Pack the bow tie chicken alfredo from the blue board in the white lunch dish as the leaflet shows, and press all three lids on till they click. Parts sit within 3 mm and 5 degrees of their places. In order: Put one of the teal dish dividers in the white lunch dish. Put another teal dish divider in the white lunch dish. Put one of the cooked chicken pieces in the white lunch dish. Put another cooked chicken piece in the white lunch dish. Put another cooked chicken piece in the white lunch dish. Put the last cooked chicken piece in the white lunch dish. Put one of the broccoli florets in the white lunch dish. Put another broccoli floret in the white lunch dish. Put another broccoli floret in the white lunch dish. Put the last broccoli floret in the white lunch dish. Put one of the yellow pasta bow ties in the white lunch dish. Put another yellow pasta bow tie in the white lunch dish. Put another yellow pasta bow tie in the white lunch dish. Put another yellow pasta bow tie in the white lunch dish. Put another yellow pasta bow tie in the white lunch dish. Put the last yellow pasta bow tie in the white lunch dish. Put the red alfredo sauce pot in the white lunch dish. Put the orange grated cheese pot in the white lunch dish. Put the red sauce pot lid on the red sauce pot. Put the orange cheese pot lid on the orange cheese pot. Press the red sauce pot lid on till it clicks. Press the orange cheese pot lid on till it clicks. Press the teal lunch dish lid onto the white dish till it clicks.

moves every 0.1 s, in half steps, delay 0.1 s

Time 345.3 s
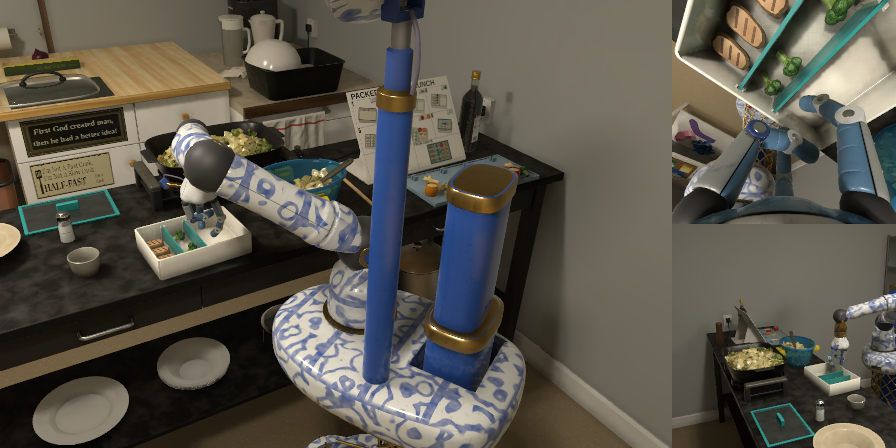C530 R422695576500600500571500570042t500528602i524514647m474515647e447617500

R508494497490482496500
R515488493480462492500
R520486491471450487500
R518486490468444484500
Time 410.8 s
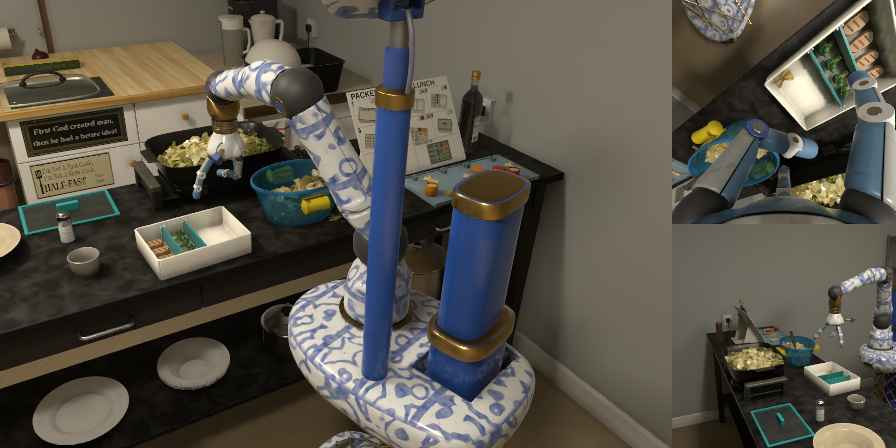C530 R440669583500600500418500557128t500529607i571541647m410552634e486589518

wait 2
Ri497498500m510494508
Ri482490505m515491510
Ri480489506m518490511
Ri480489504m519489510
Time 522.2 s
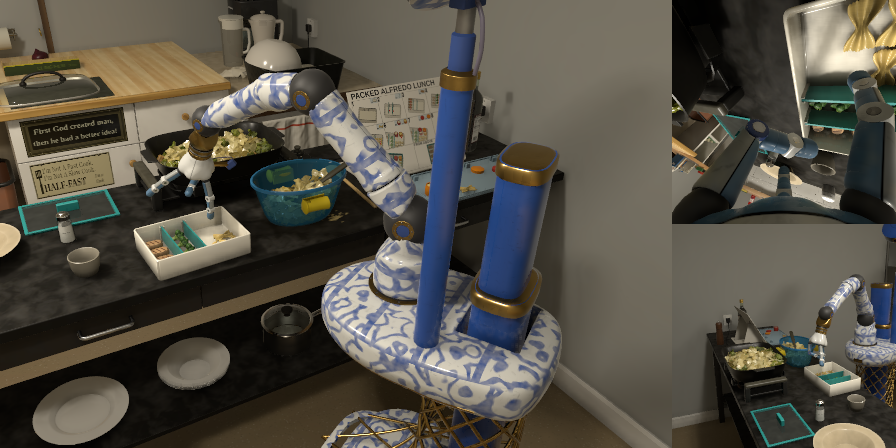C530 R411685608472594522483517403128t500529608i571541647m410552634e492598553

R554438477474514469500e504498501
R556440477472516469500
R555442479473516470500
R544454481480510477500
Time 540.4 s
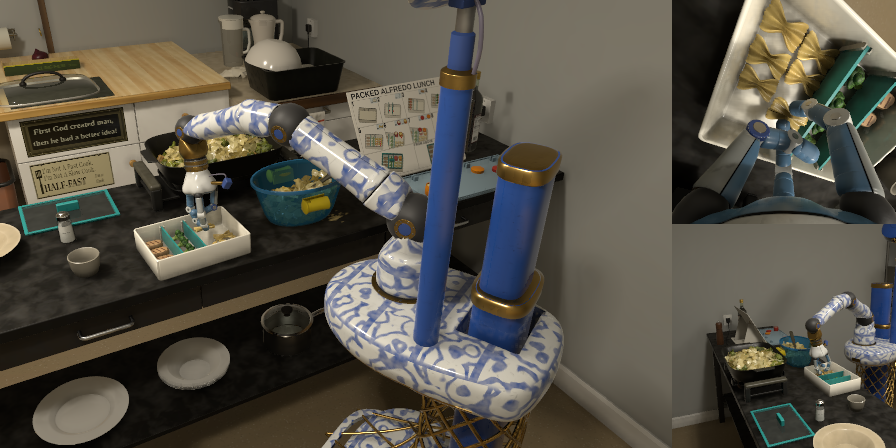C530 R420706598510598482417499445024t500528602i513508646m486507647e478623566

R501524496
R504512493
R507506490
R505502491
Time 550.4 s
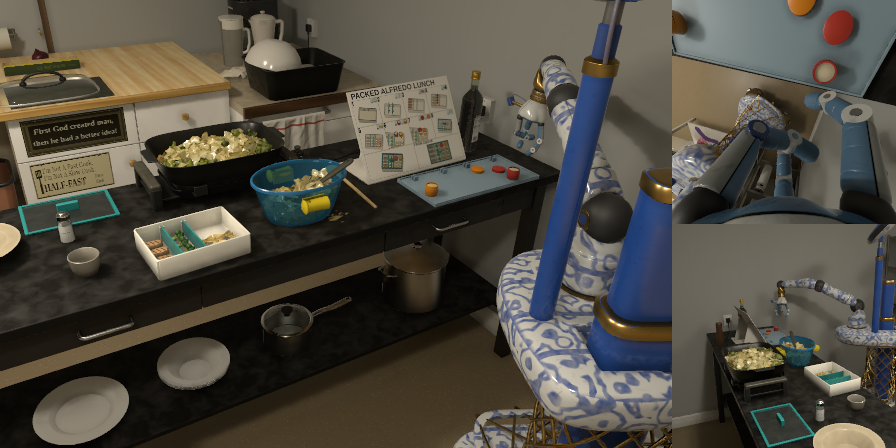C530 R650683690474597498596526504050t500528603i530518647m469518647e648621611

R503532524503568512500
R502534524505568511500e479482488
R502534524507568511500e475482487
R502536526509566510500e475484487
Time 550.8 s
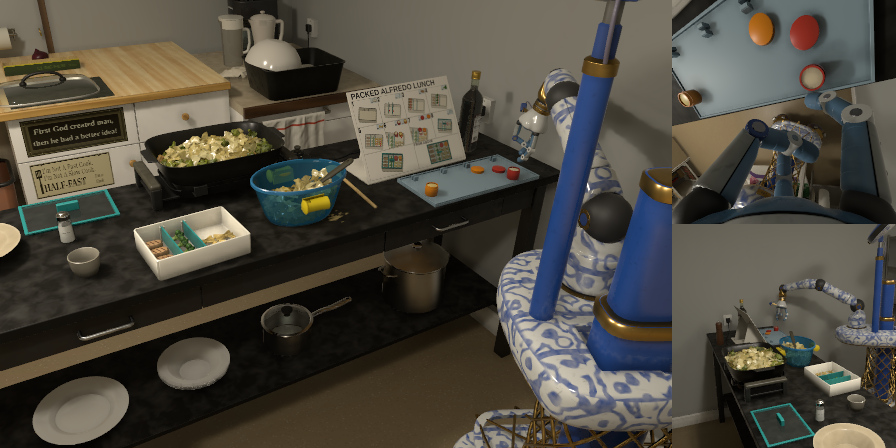C530 R651690695468594515584535458050t500528603i530518647m469518647e646618610

R502538526508562508500
R501532522508550506500
R498524519507534503500
R500512510504518501500
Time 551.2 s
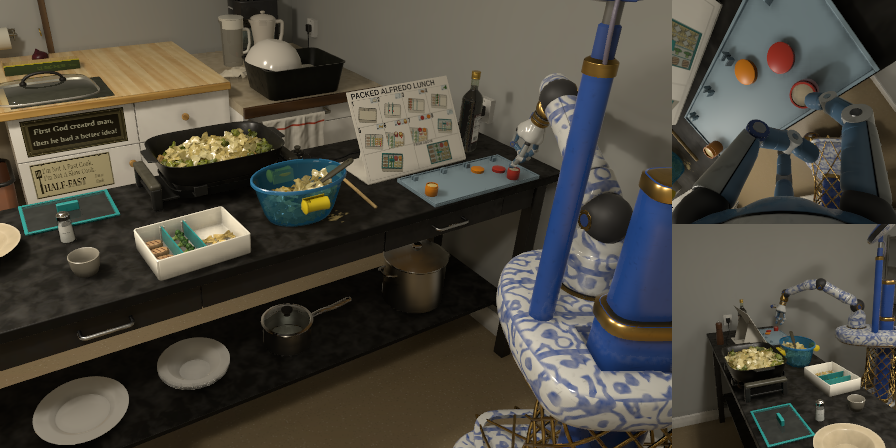C530 R651697701472591531560542432050t500528603i530518647m469518647e642617608

hold
R500500500
hold
hold
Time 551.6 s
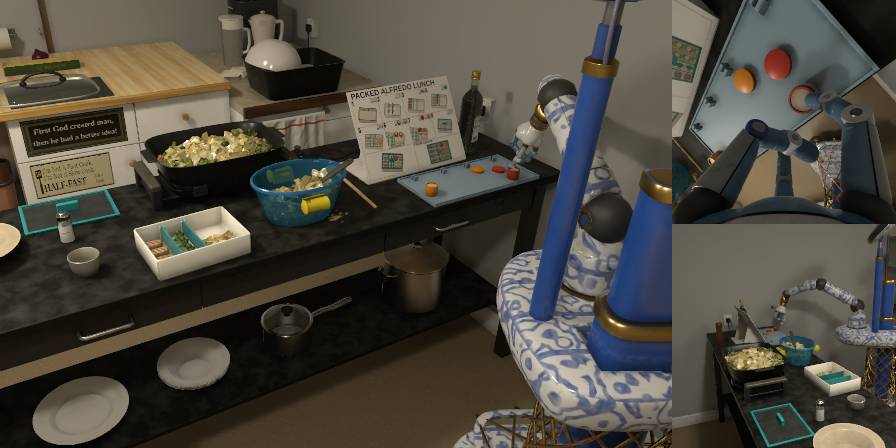C530 R651697701472591532559543432050t500528603i530518647m469518647e641617608

R505516511t500500499
R507530523
R507534521
R505526511t500500501
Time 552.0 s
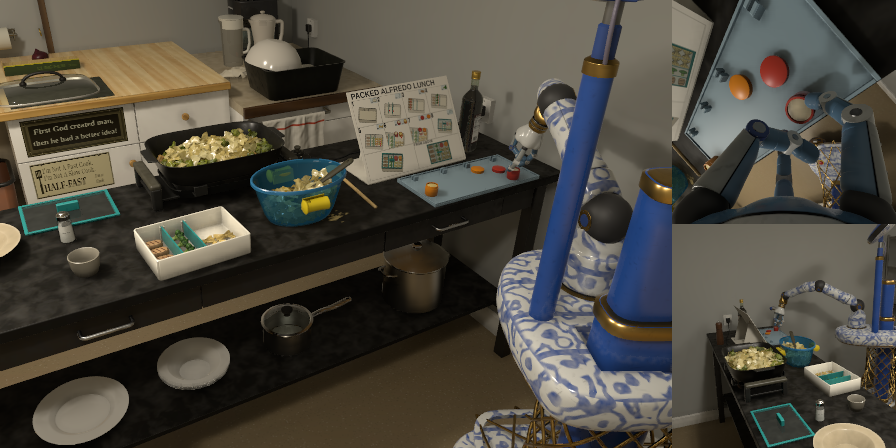C530 R652702705472591531560542432050t500528602i530518647m469518647e643622611

R501518504t500500501
R500514502
hold
R500502500t500500499
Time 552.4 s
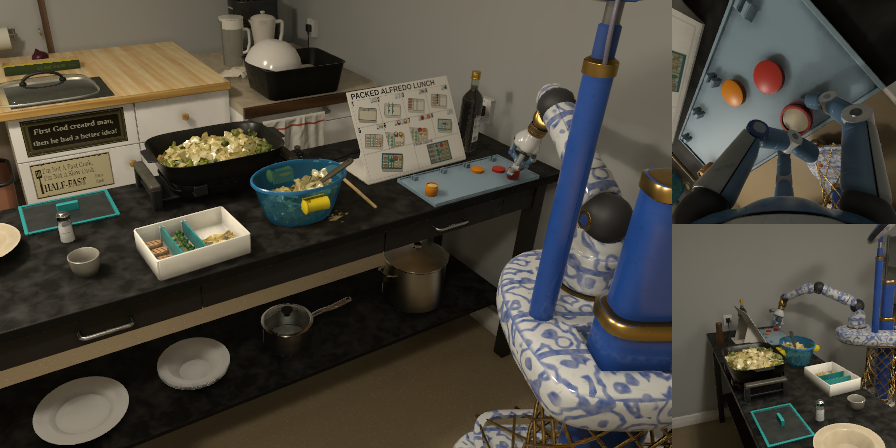C530 R652706705472591532560542432050t500528603i530518647m469518647e643624612

R500500500
hold
Rt500500501
Rt500500501
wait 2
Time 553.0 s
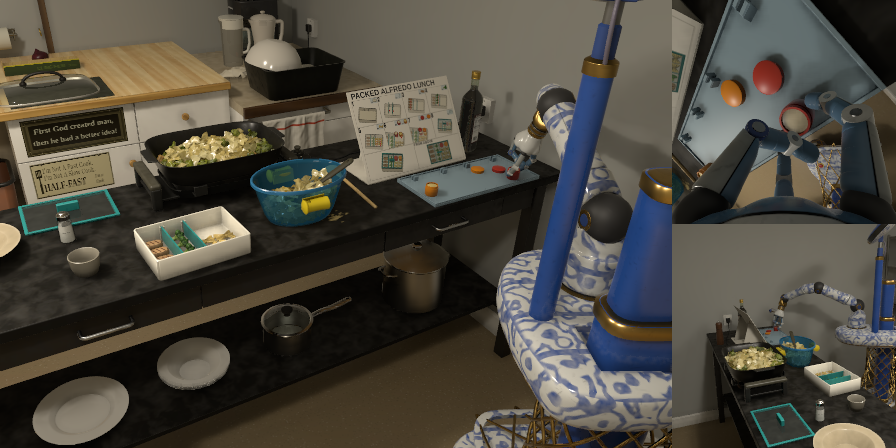C530 R652706705472591532560542432050t500528603i530518647m469518647e643624612

Rt500500499i496498500m503498500
hold
Rm503498500
Ri496498500m503498500
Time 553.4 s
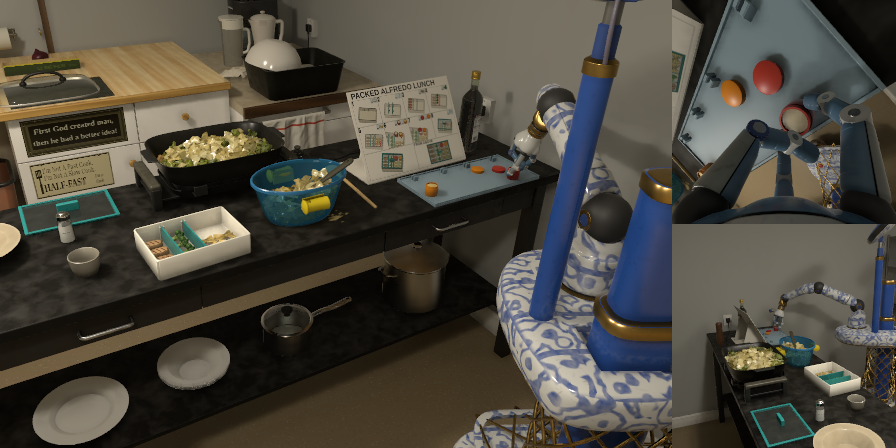C530 R652706705472591532560542432046t500528602i528516647m472516647e643624612

Rt500500501i496498500m504498500
Ri496497500
Ri495497499m504499500
Rt500500499i494497498m505499500
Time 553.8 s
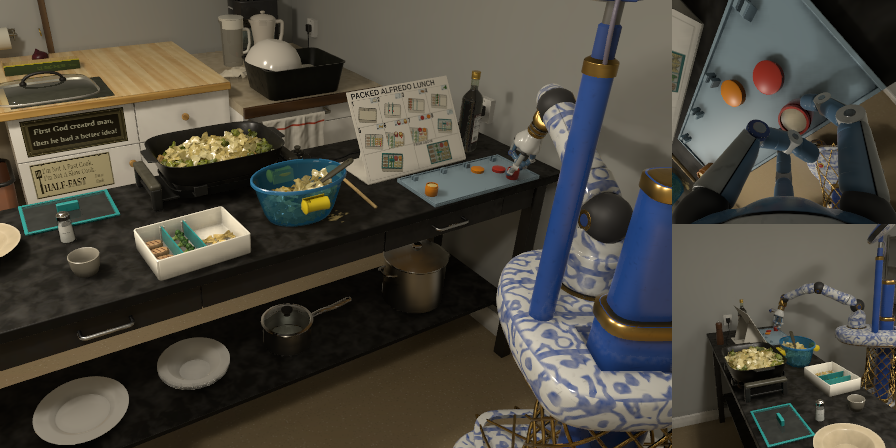C530 R652706705472591532560542432044t500528603i526514648m473515647e643624612

Ri493498498m506499499
Ri493499498m507499498
Rt500500501i492500498
hold
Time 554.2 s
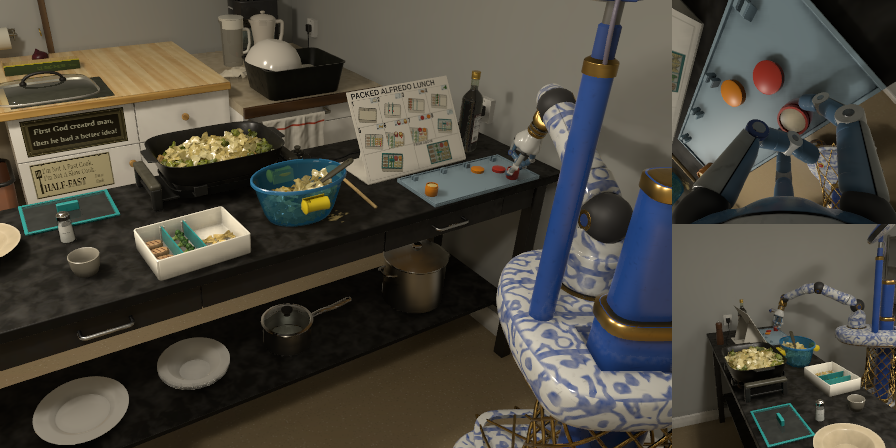C530 R652706705472591532560542432043t500528602i525513647m473515648e643624612

R500494500
R499464496
R498430490
R496406474500504498500
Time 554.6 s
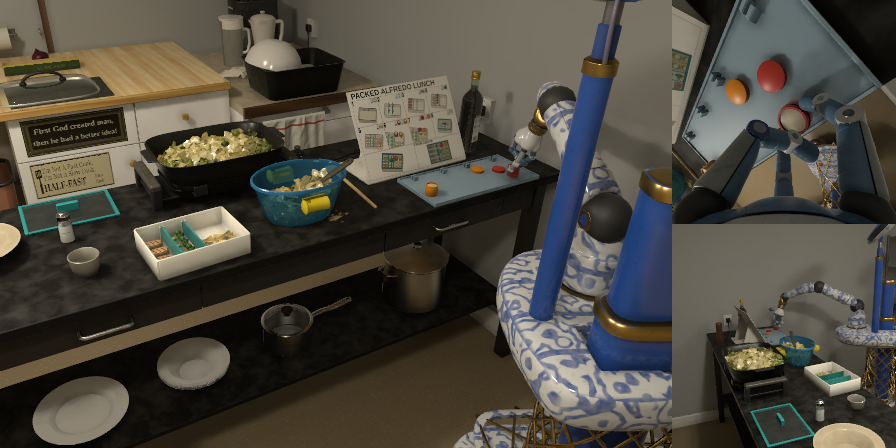C530 R652698705472590532560543432043t500528603i525514647m473515648e643620610

R493402461500506498500
R490402449500506500500e475430446
R491404443498506500500
R490406441498506500500
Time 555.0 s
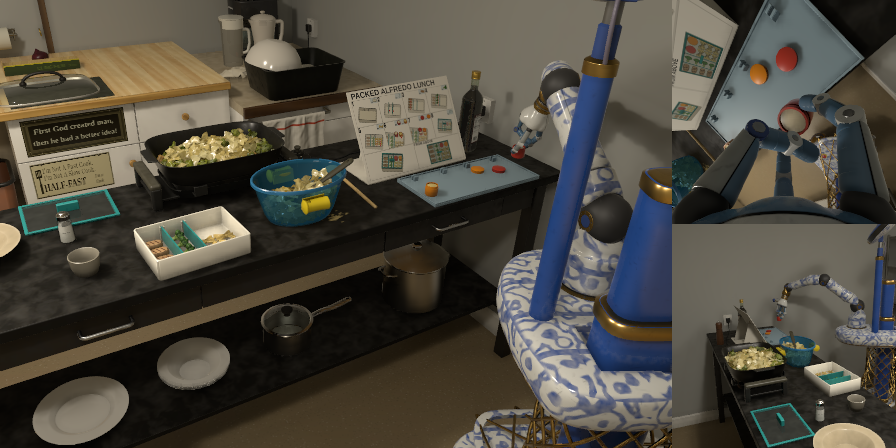C530 R650678695474590534557543429043t500529603i525514647m473515648e638605599

R491410443498506500500
R492428455
R495450468498502499500
R496474484
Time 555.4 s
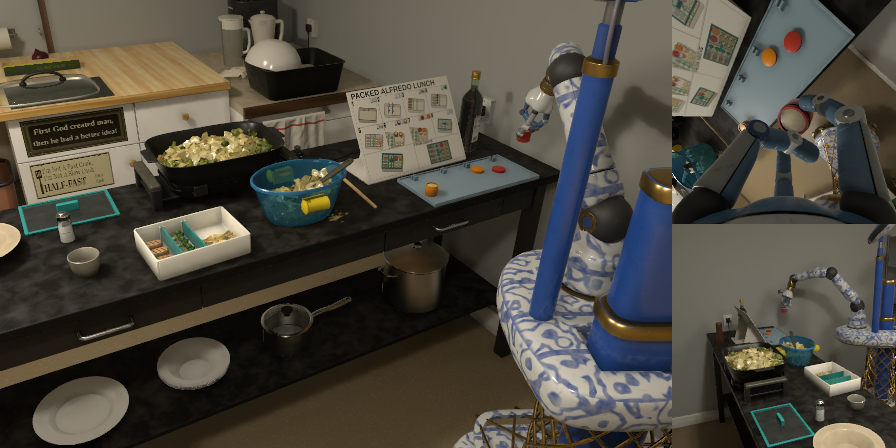C530 R649663685475590535554543428043t500529603i525514647m473515648e637595588

hold
hold
R502500500
hold
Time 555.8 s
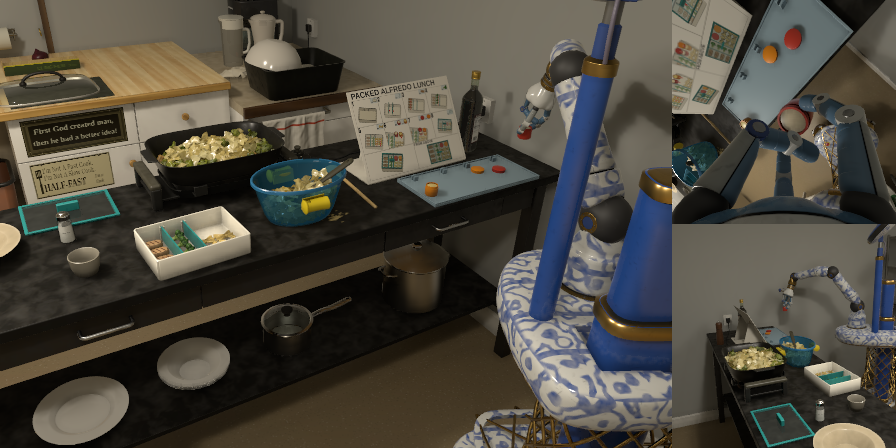C530 R649661684475591534554542427043t500528603i525514647m473515648e637595587

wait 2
B500502502
B501507509
B502515519
B503523530
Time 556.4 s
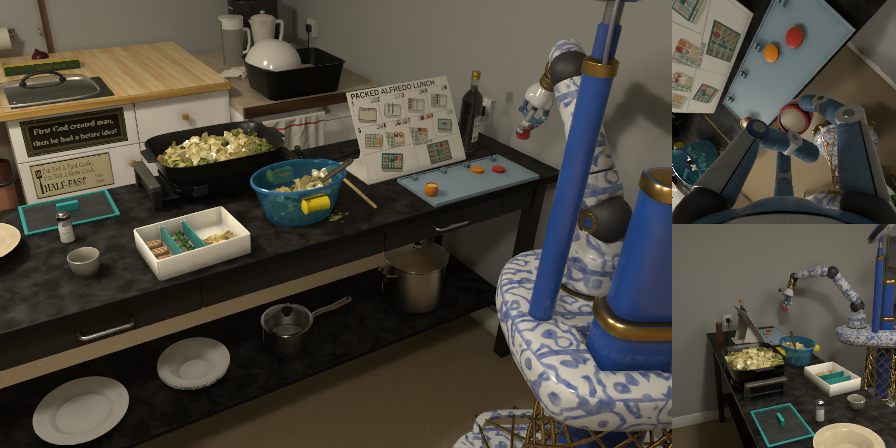C530 R644661684474591534556542428043t500529603i525514647m473515648e632595587

B504531540
B505538550
B506545559
B506550565
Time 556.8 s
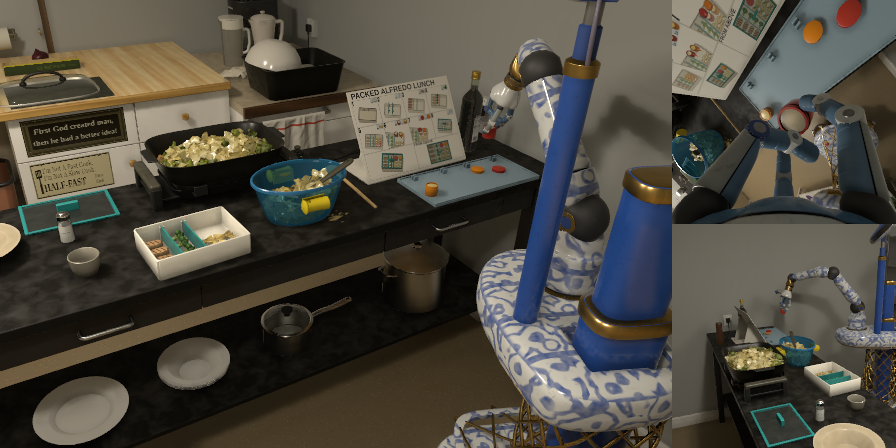C530 R609661683470591530564542436043t500529603i525514647m473515648e607595584

B506554570
B506559576
B506561579
B506563581
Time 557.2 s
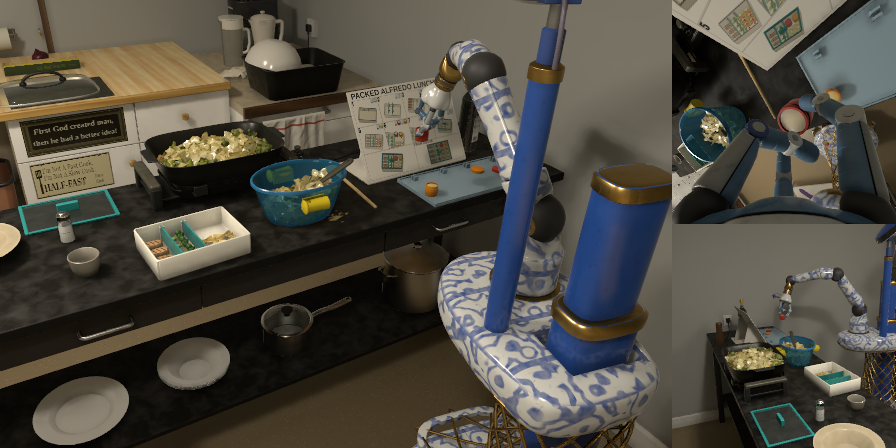C530 R552662671465591523576542451043t500528603i525514647m473515648e571595574

B506562580
B506561579
B506560577
B506556572
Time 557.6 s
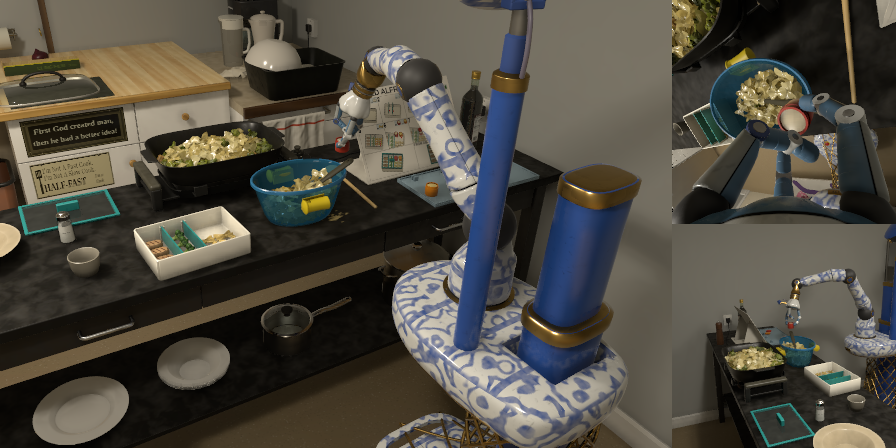C530 R494662644461591514586542470043t500529603i525514647m473515648e535595554

B505552567
B505546560
B505540552
B505533542
